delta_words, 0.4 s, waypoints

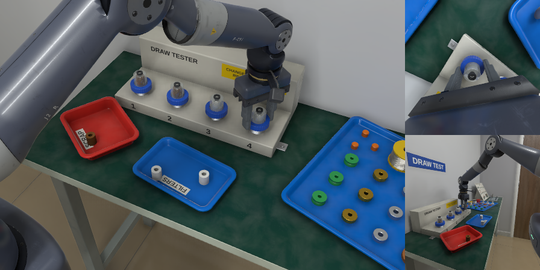R 125 660 702, 0 100 0, -89 0 -46, 50. Base. Camera 722, 0 71 70, 100 0 0

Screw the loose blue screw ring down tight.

R down 1 near 1 cw 56 close 6 B500500500
